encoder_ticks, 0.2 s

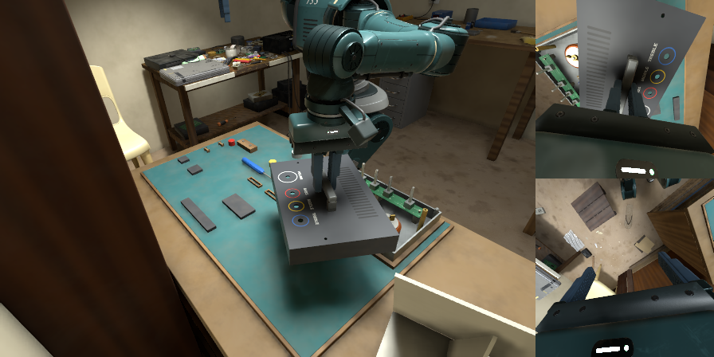R joints 139 52 -109 113 -55 97 -121, 357 -215 307, 0 0 -100, 0 100 0, 110. L joints 90 92 -79 70 -94 100 61, 327 670 162, 1 0 -100, 99 -13 1, 13. Torso joints 357. Base. Camera 501 1058 477, -16 -80 -58, -97 24 -6
3632,2635,805,3339,1423,3156,671,110,3074,3095,1152,2849,980,3187,2738,13,357,0,0,2048

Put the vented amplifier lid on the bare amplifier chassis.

3633,2636,805,3339,1423,3156,671,110,3065,3131,1163,2896,991,3193,2559,0,357,0,0,2048
